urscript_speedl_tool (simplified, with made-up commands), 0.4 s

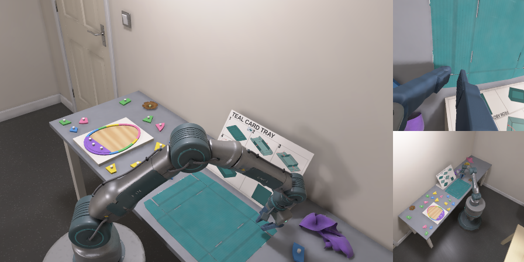R 286 948 784, -21 94 25, -46 -32 82, 17. Base. Camera 1768, 3 57 82, 100 -5 0

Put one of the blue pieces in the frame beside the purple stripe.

speedl(in_tool([-0.132, -0.243, -0.042, -0.02, -0.26, 0.49]), a=5)
rq_move(206)
set_base([0.000, 0.000, 0.000])
